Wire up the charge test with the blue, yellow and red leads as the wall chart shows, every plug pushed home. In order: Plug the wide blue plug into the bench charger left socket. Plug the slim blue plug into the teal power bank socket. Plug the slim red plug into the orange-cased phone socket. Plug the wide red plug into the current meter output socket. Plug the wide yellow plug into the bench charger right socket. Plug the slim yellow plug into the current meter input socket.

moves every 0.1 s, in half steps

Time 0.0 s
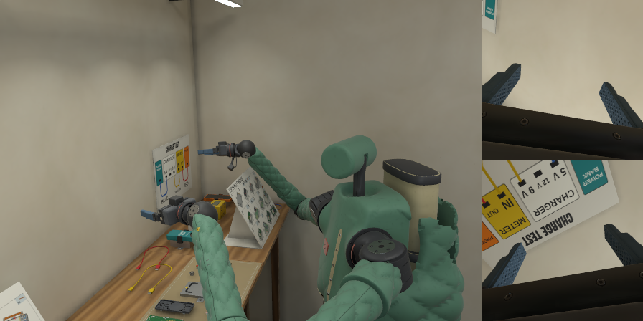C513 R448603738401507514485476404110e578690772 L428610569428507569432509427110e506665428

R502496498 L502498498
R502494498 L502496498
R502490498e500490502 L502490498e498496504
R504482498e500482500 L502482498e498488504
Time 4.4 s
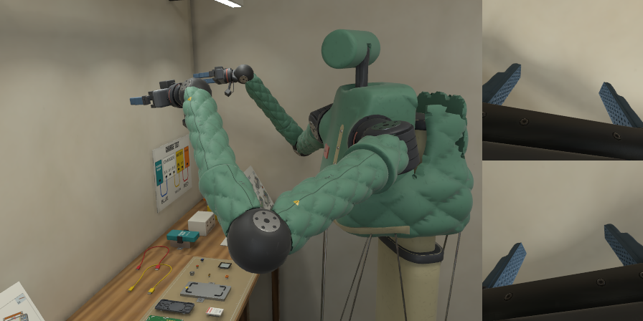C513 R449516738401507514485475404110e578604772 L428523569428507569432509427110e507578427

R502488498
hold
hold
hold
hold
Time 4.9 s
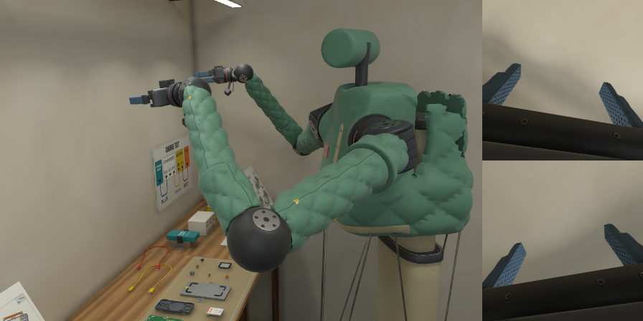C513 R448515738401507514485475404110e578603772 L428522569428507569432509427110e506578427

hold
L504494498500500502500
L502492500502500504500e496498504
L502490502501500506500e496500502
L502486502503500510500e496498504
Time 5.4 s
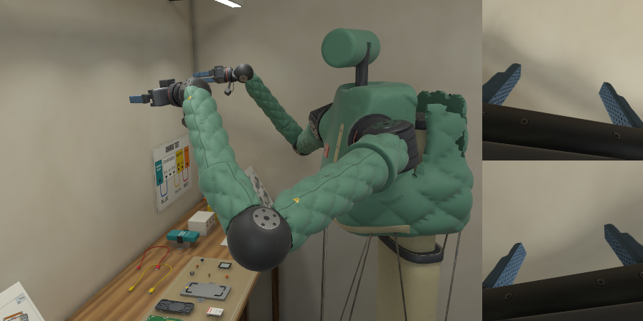C513 R448515738401507514485475404110e578603772 L428521570427505569432507427110e507577427

L504484504503502512500e498494500
L505482507503502516500e498492500
R504496496 L507478509502502520500e496490504
L511478513502504522500e496490502
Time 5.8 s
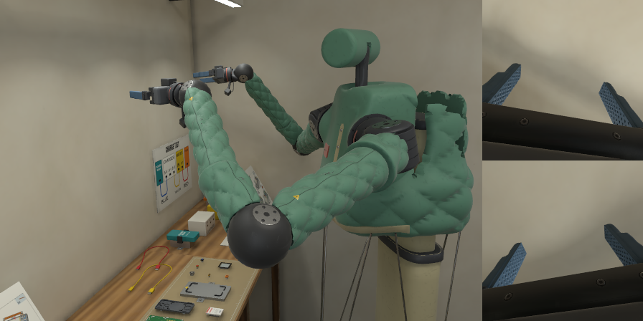C513 R448515738401507514485475404110e578603772 L428518572428496569431501428110e507575427

L515478515502506524500e498488498
L518478518502508526500e498482500
L524480520501510528500e498484500
L532484523499514530500e500482498
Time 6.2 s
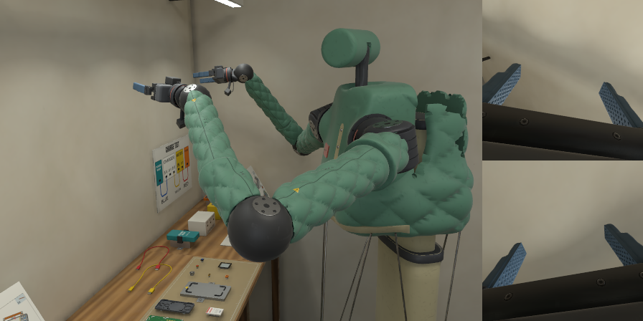C513 R448516738401507514485475404110e578603772 L431514576434482573428488432110e507572426

L538490525495516532500e500482498
L544496528491518533500e500480498
L549508533489522533500e500478498
L555518535485524533500e500476498
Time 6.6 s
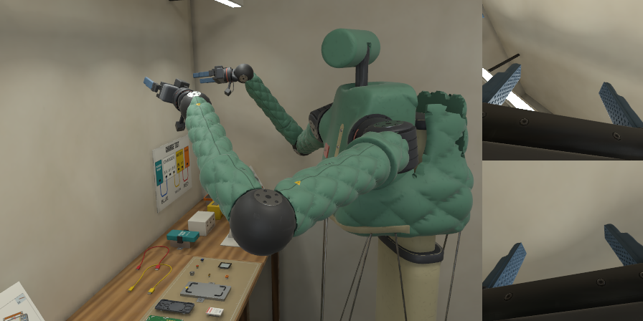C513 R448516738401507514485475404110e578603772 L439515582449473582425468442110e508567424

L561530536481526532500e503474494
L561546532477528530500e502478496
L564560528471528530500
Re498494502 L562576524465528527500e504476496
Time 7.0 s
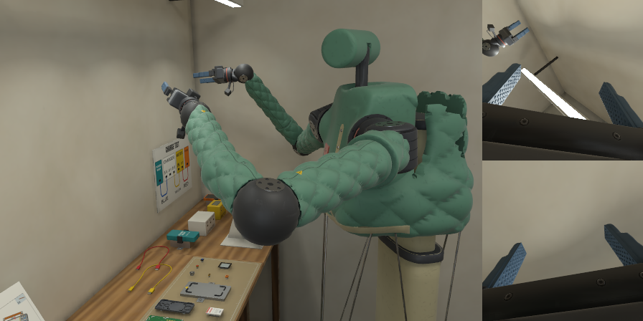C513 R448516738401507514485475404110e578603772 L451524590471479593426443464110e510562422

Re502492502 L559588517461528527500e504474496
L555608511456528524500e502474498
L550618498452526522500e504478496
L539622487450522520500e504476496
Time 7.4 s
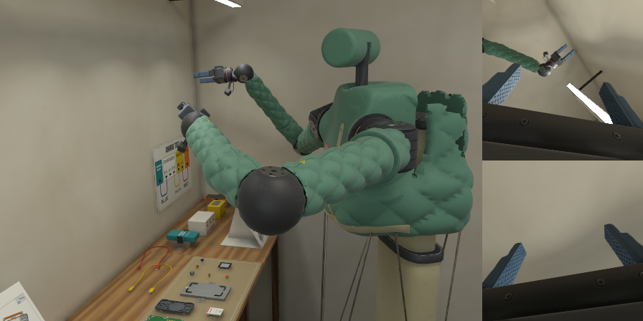C513 R448516738401507514485475404110e579603772 L462545592491504600434425497110e512556420

L530628475446518517500e504474498
L521626462444514515500e504476498
L513628449442512515500e504476498
L506626438442508515500e504480498
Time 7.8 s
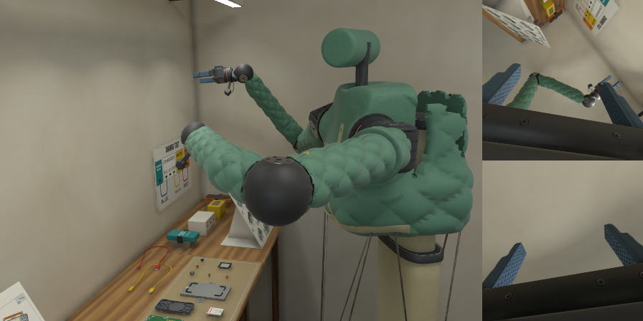C513 R448516738401507514485475404110e579603772 L467573585500541591444424534110e515551418

L496620427442504515500e504476500
L489610419442500515500e504480498
L482600412445498513500e504480498
L478586410447494513500e502480500
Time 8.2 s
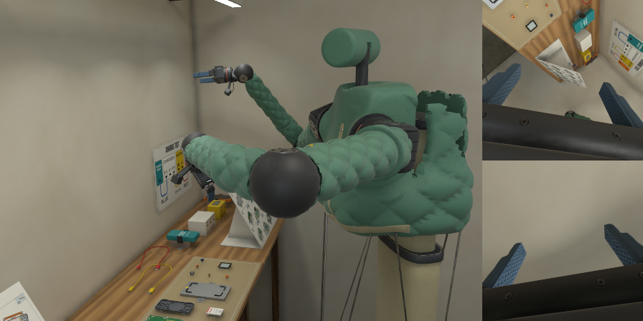C513 R448515738401507514485475404110e579603772 L464596569495573568452438562110e518547416

L474576407449492513500e502482498
L474562407453490514500
L474552407457490514500
L474540411461488515500
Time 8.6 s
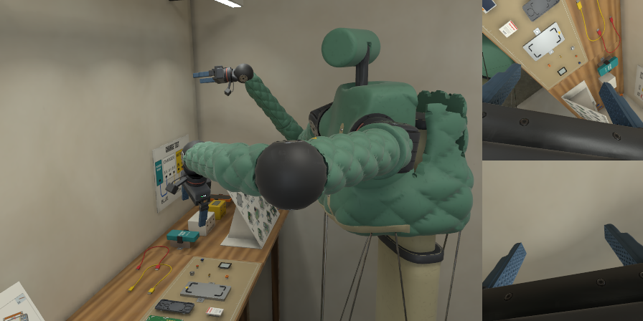C513 R448516738401507514485475404110e579603772 L458611550483590540452457577110e520544415

L475532417463488515500
L478522428467488513500
L482516434471490511500
L485510444477492510500
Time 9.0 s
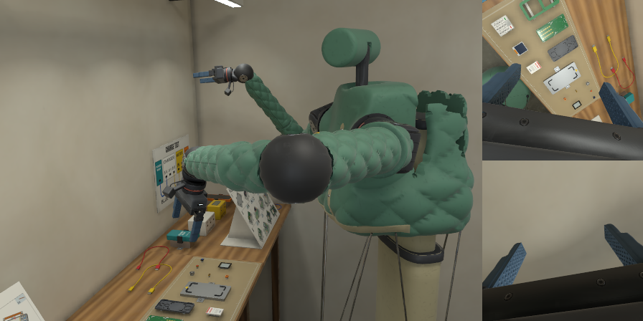C513 R448515738401507514485475404110e579603772 L453617535473595516449472581110e522541414

L486506451481492510500
L489502461485492509500
L493502471488494505500
L496500482492498503500
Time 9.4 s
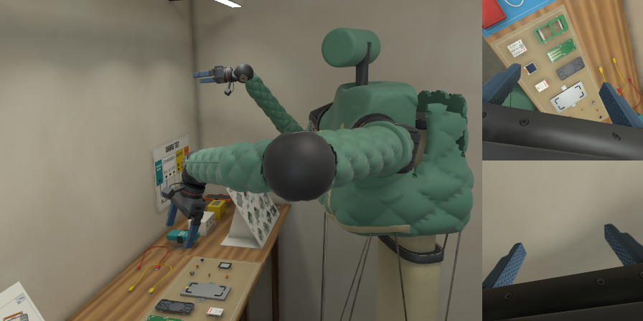C513 R448515738401507514485475404110e579603772 L450618526467594503446478581110e523540414

L501498490
hold
hold
hold
hold
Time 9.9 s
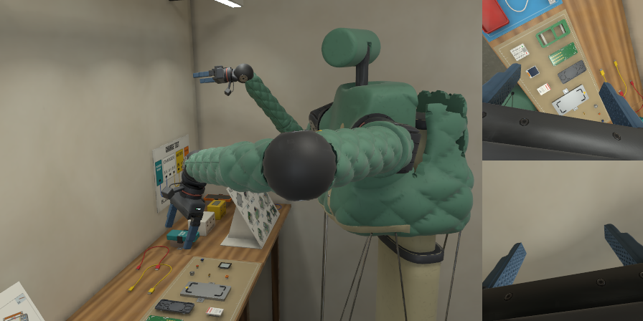C513 R448516738401507514485475404110e579603772 L450618525466594502446479582110e523540413

hold
L504496498
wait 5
R502496496
R501498494498500500500
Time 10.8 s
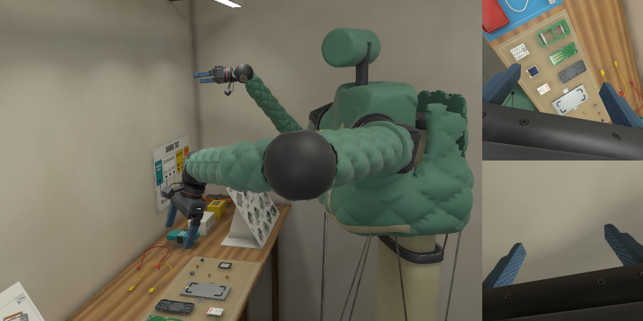C513 R448516738401507514485475404110e579603772 L450618525466594502446479582110e523540413

R501498492496498500500
R499500492e490500501
R499500490496498500500e484502499
R497500488494498499500
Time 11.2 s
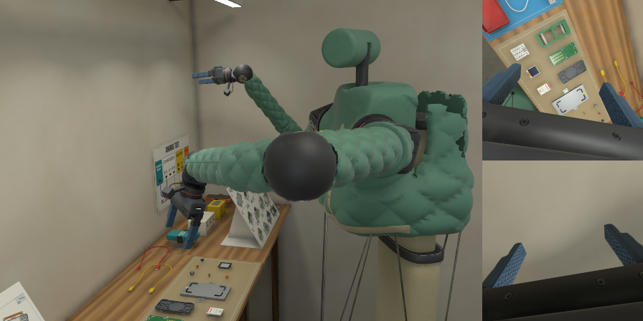C513 R447516737401508512486473405110e577604771 L450618525466594502446479582110e523540413

R497500488494498501500
R495504486494496499500
R493502483492496499500e484498501
R494500481492496499500e480500500
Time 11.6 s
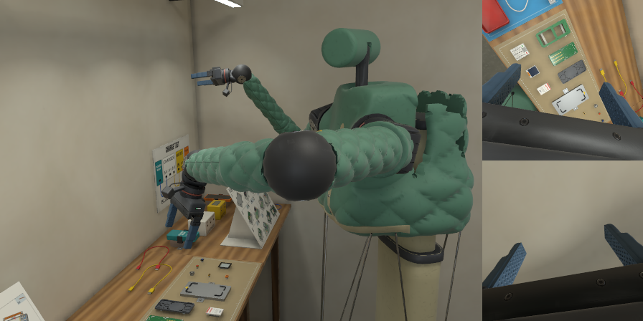C513 R446517734401509510488468406110e575604771 L450618525466594502446479582110e523540413

R492502481492496499500e484500501
R492504479490496499500e484498499
R492504477490496499500e482498498
R490504475488494499500e480498498
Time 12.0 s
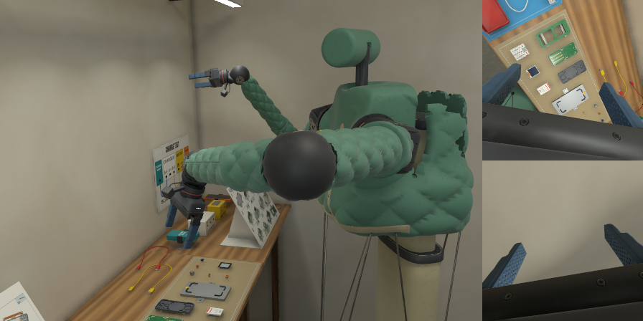C513 R443519731401510506490462408110e572605770 L450618525466594502446479582110e523540413

R490504473488494499500e478498498
R488504473488494499500e476496498
R489506469488494497500e478496500
R487504467486494497500e476494500
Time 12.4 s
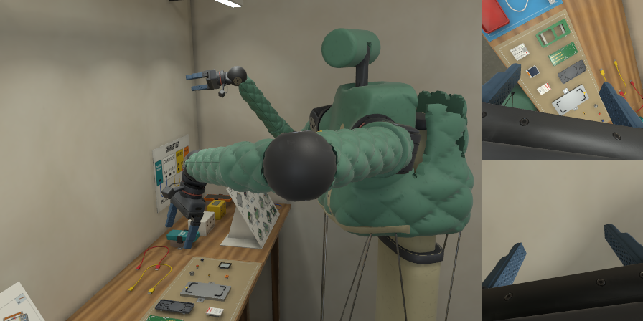C513 R440521725401512501494454412110e568606770 L450618525466594502446479582110e523540413

R489504465486494497500e474496498
R489504465484494497500e474498498
R487504465484492497500e474496498
R485504461484492497500e474494500
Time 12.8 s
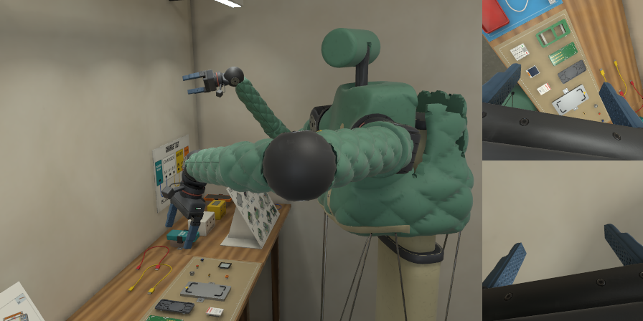C513 R437522718401514495496445417110e563606769 L450618525466594502446479582110e523540413

R486504459484492497500e472494498
R488504457484492497500e468494495
R488504457484492495500e470492497
R488504453482492494500e468492497
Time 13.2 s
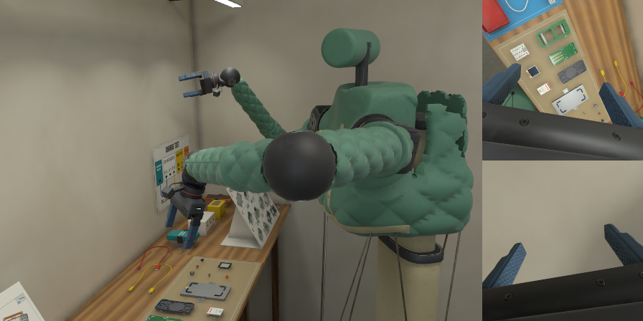C513 R433524710402517488498435424110e557606768 L450618525466594502446479582110e523540413

R488502453482492494500e470490497
R490502451484492495500e468490495
R491502449485492493500e464488495
R491502449483492492500e464488495
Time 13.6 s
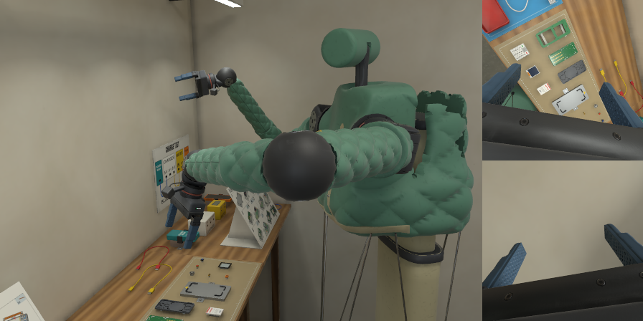C513 R430525700404519481499427432110e550605767 L450618525466594502446479582110e523540413

R491502447483492492500e468486497
R491500447483492492500e466484495
R493500445483492490500e464484495
R493500445483492490500e464484495
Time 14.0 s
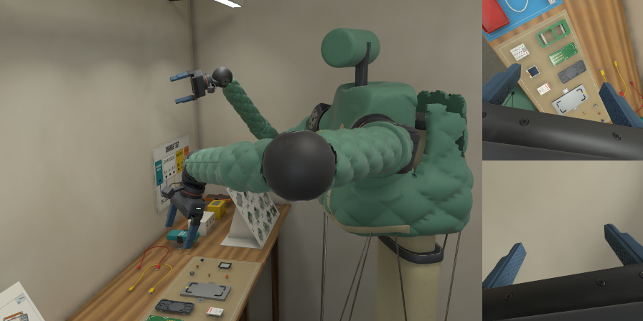C513 R427526690406522473497419442110e544602766 L450618525466594502446479582110e523540413

R495500443485492491500e464482495
R495500445485492491500e464482493
R497500444483492488500e464482493
R499500444483494488500e464480493
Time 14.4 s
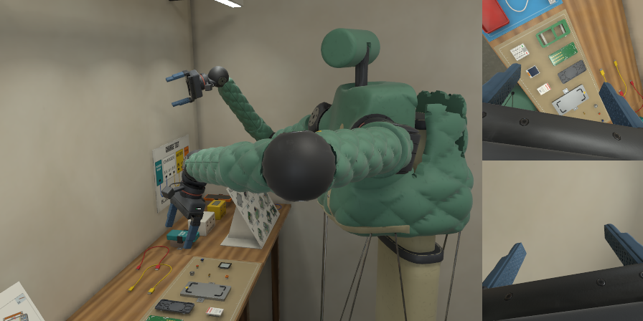C513 R425527678410526465494413452110e537599765 L450618525466594502446479582110e523540413

R499500442485494489500
R501500444487494487500e461480490
R501500446485494487500e463480491
R503500446485494487500e463480489
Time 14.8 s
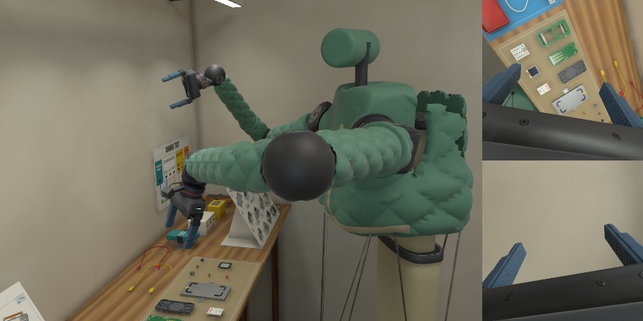C513 R425528667414530459487409461110e531594764 L450618525466594502446479582110e523540413

R505502446487494487500e465482489
R505500446487496485500e459478486
R505500446487496485500e465478491
R507500448487496485500e465478489
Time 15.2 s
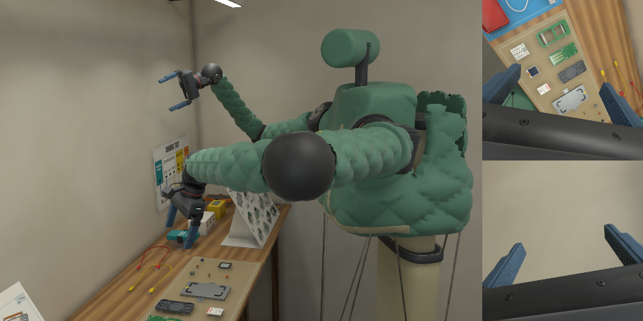C513 R425529656419535454478407469110e525588762 L450618525466594502446479582110e523540413

R508500451489498485500e463478487
R508504453489498483500e465478487
R508502453489498483500e465478487
R510502457489500483500e471472489
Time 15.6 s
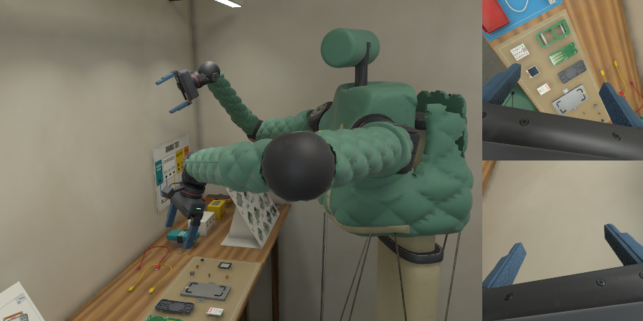C513 R425530647424540450467408476110e520582761 L450618525466594502446479582110e523540413

R512504457489500483500e471474489
R512504461491502485500e475470490
R511506463491502483500e475472490
R511504463491502483500e473472488
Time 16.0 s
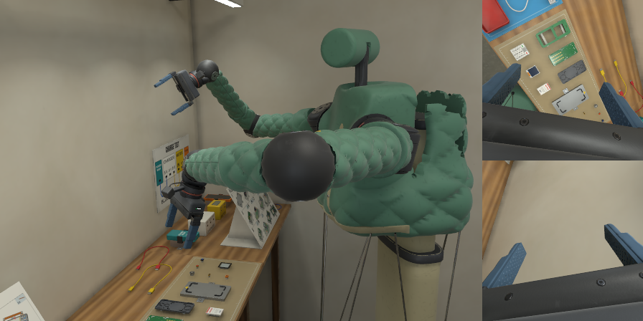C513 R427531639428546448456412483110e516574760 L450618525466594502446479582110e523540413

R511506465491504483500e475474490
R511506469493504483500e477472490
R510506473493504483500e481468490
R512506475493506483500e481466488
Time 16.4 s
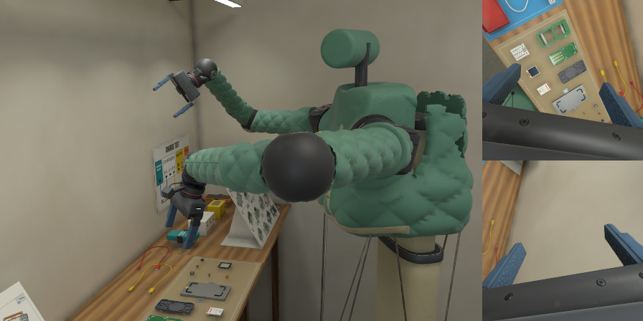C513 R428534632432552447445417489110e513567759 L450618525466594502446479582110e523540413

R512506475494508481500e481464490
R512506479494508481500e483466490
R512508481495508484500e485472493
R512508483495508484500e489470493 Le494506503
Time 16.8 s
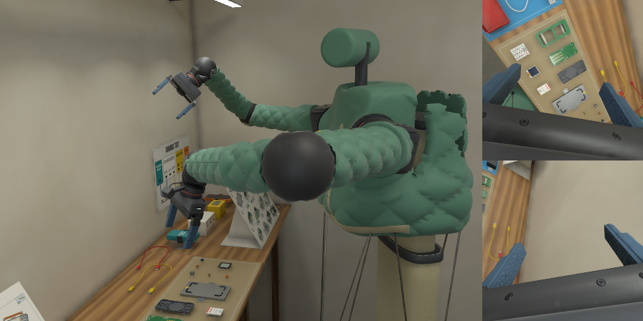C513 R430536628436558449435424496110e512560759 L450618525466594502446479582110e523540413

R511508485495508484500e491470493
R511506487495510484500e491468493 Le494502503
R511506491495512486500e493466493
R511506493495512486500e493470493
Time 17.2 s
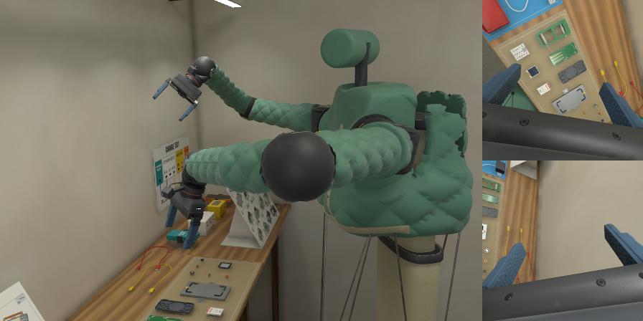C513 R432538626439563451427432503110e512552759 L450618525466594502446479582110e523540413

R510508495495510486500e495472493
R510508495497512486500e493472493
R508506497497512486500e494472495
R508506499497512486500e495472493
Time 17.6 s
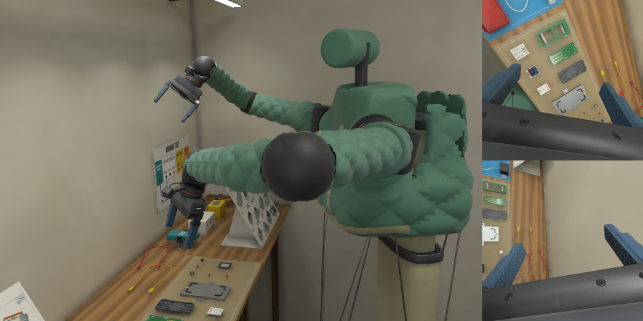C513 R433540625442568454420441512110e512546759 L450618525466594502446479582110e523540413

R510506501497514486500e498468496
R510506503497514488500e498474496
R510506503497514488500e500474498
R508506505497514488500e498476496
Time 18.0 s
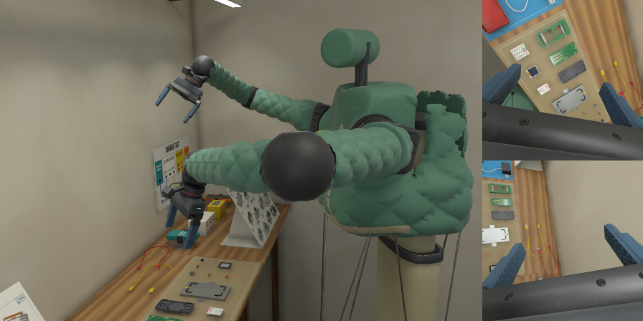C513 R434542626445572458417449521110e514540759 L450618525466594502446479582110e523540413

R507506507497514488500e500474496
R507506507497512488500e500476496
R509504507497514490500e502474496
R509504507497514490500e501476494
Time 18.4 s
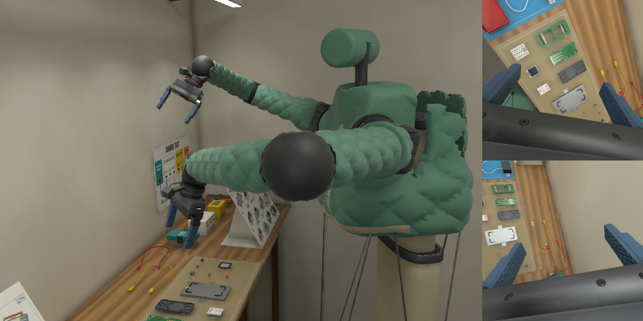C513 R435544628447576462415457531110e516534759 L450618525466594502446479582110e523540413

R509504509497514490500e501478494
R507504509497514490500e500480496
R507502509499512492500e500480496
R507502511499512492500e502478496
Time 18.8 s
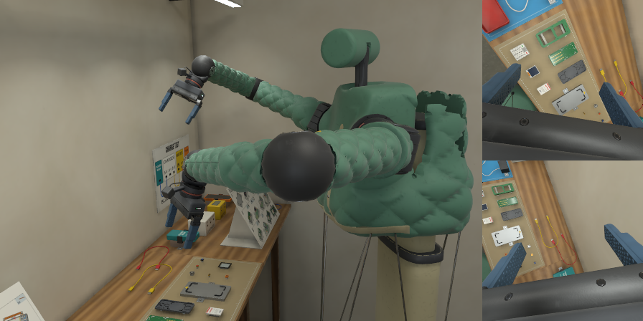C513 R436546630449579465416463540110e519530760 L450618525466594502446479582110e523540413

R507502511497512492500e502482496
R507502509497512492500e500484496
R507502509499512492500e498484496
R505500509499512494500e499482494
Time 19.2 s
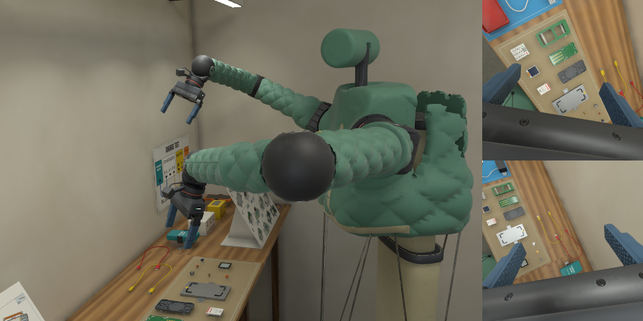C513 R437547633451581468418469548110e521527760 L450618525466594502446479582110e523540413

R505502509499512494500e500482496
R507502509499510494500e500484496
R507500509499510494500e500484496
R507500509498510496500e500488496
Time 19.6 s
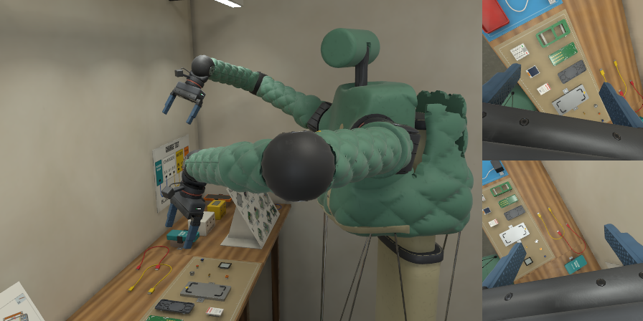C513 R438548635452583470420473554110e523524761 L450618525466594502446479582110e523540413

R505500507498508496500e498488496
R505498507498508496500
R505498507498508496500e496490496
R505500507498506496500
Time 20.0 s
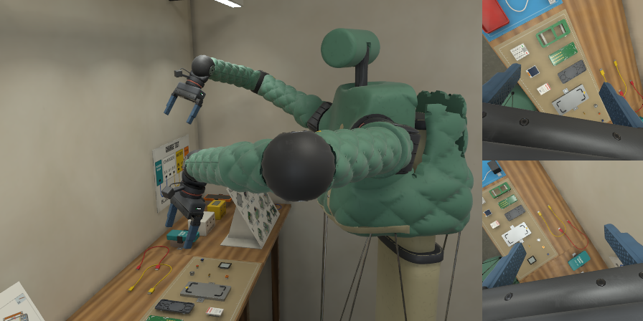C513 R438548637453584472423477560110e525523761 L450618525466594502446479582110e523540413

R506500505498506498500e498490496
R506500503500506498500e496488496
R506498503500504498500e495488493
R504496502500504498500
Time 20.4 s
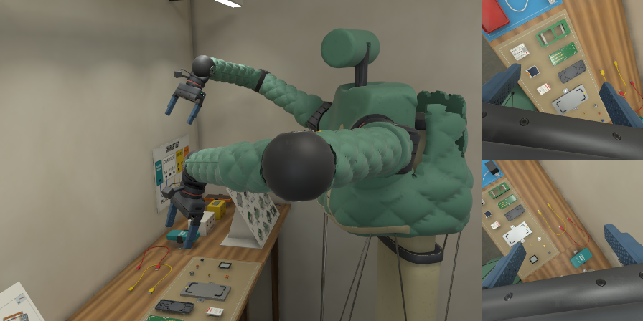C513 R439549638454585473425479563110e526521761 L450618525466594502446479582110e523540413

R504498502498504498500
R504498500
hold
hold
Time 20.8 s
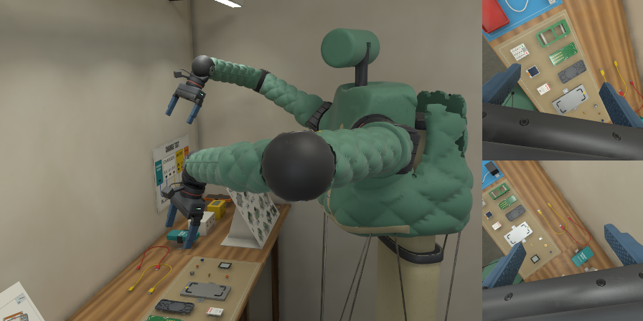C513 R439549639454585474426480565110e527521762 L450618525466594502446479582110e523540413

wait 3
R506494497
hold
R506494497
R504496496
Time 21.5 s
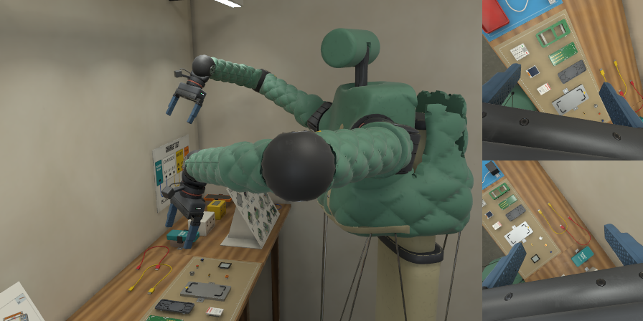C513 R439549639454585474426480565110e527521762 L450618525466594502446479582110e523540413

hold
hold
R494510475
R484524452500502500500e451466461
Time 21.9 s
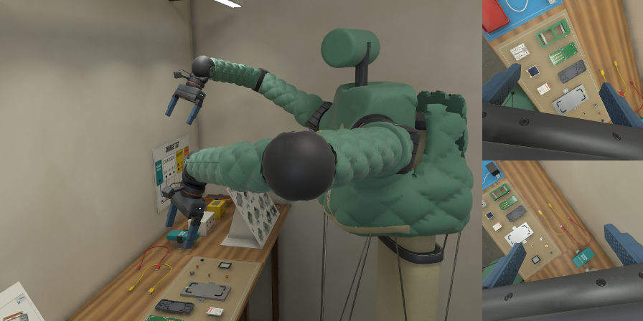C513 R438550636454585474426480565110e525521761 L450618526466594502446479582110e523540413

R474538427e432456448 L502498496
R470544413e419458437
R468550405e410464428
R468550407500500500500e410470424
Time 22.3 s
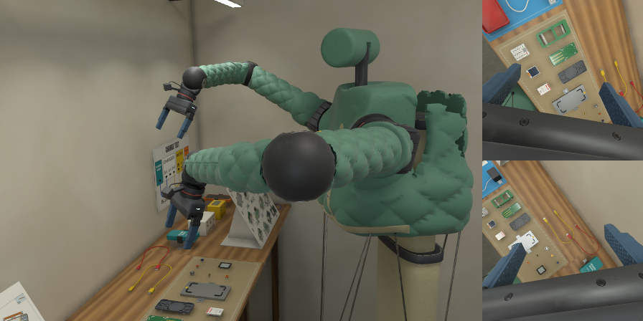C513 R431560618454585474427480565110e511512749 L450618525466594502446479582110e523540413

R468548409e413476422
R468546411e413480416
R468548409e412484408
R468546409e416492410
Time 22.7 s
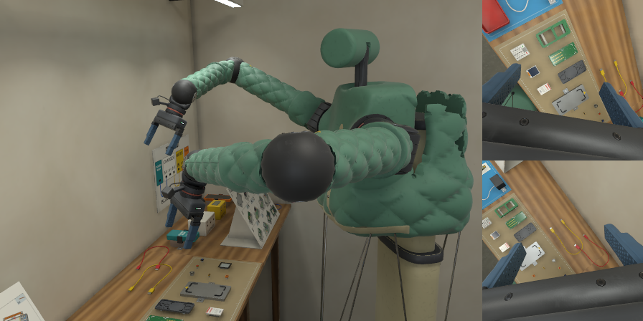C513 R424571599454585475427480565110e495506733 L450618525466594502446479582110e523540413

R468548409e416500404
R466550409e420504405
R466552409e423510401
R468548411e428514403
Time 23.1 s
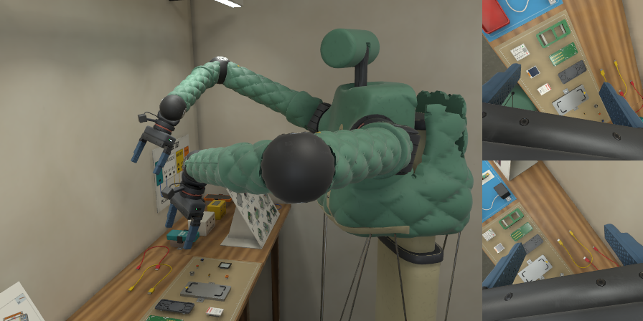C513 R416582580454585475427480565110e480506714 L450618525466594502446479582110e523540413

R466548411e431520399
R466548411e433524398
R466550411e437530396
R467546417e444532403
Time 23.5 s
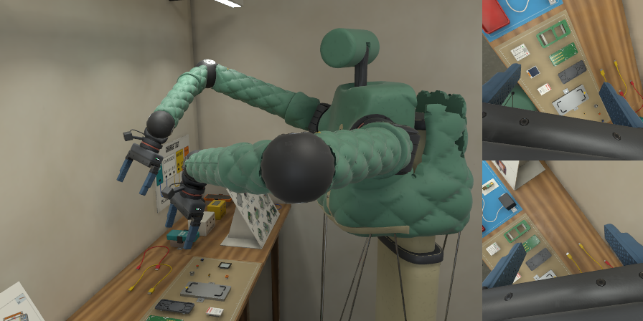C513 R409592563454585475427480565110e468508694 L450618525466594502446479582110e523539413

R474538431
R480524450
R490510477
hold
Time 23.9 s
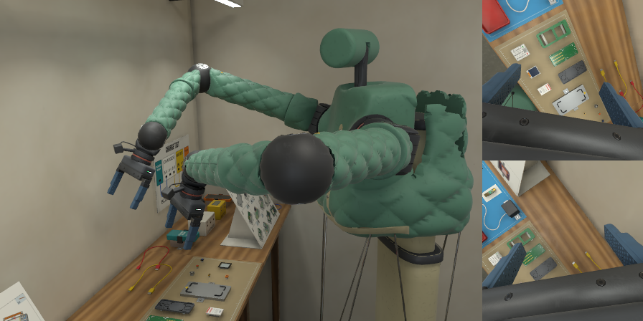C513 R405599552454585475427480565110e462512683 L450618525466594502446479582110e523539413

R504496504
R504496504500500500500
hold
B500500495
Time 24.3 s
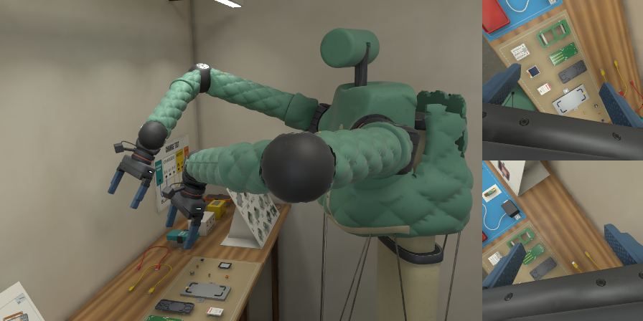C513 R405598552454585475427480565110e462512683 L450618525466594502446479582110e523539413

B501501488
B502501479
B502501469
B503502460
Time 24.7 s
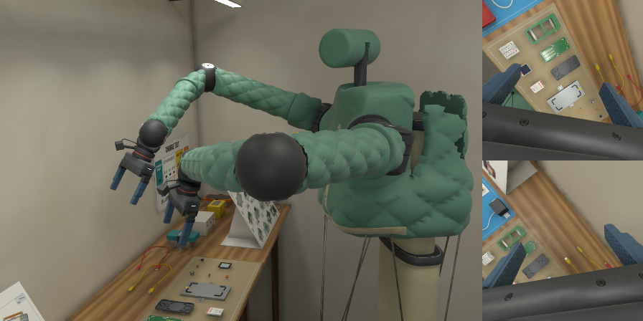C513 R402599566453585478432480570110e467512691 L445618536467594505452479585110e513539418

B504502452
B504502445
B505502439
B506503431
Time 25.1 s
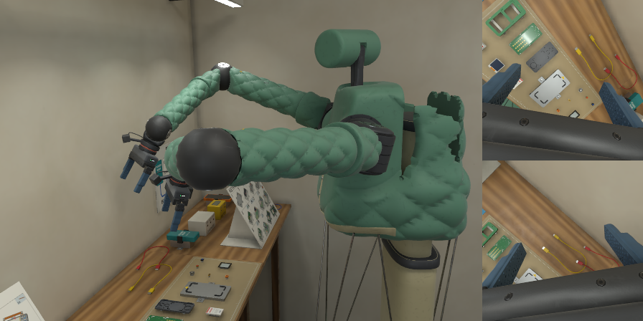C513 R400598599450585486444480580110e483512710 L438618562468594510467479592110e487539434

B506503426
B506503421
B506503418
B506503417
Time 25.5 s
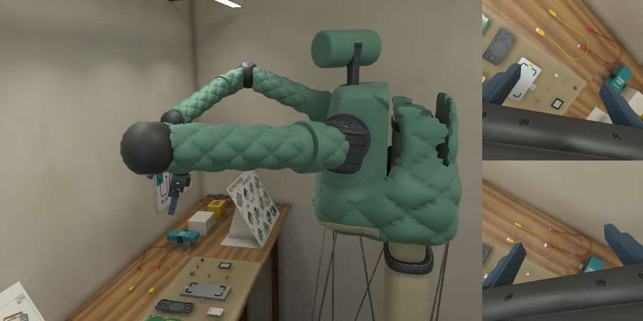C513 R406599645448585498464480591110e511512733 L434618600471594517489479597110e453539463

B507504414
B507504414
B507503415
B506503415
